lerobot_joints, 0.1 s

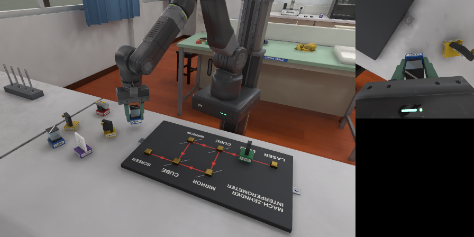R joints 9 43 89 0 49 -66, 537 -139 47, 0 0 -100, 84 -54 0, 40. Torso joints 417. Camera 1005 407 486, -68 -50 -53, -61 79 3
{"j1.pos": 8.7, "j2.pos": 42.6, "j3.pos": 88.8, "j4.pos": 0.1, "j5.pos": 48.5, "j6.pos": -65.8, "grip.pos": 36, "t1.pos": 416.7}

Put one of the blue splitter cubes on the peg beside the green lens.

{"j1.pos": 3.8, "j2.pos": 38.8, "j3.pos": 91.6, "j4.pos": 0.1, "j5.pos": 49.6, "j6.pos": -65.8, "grip.pos": 31, "t1.pos": 416.6}
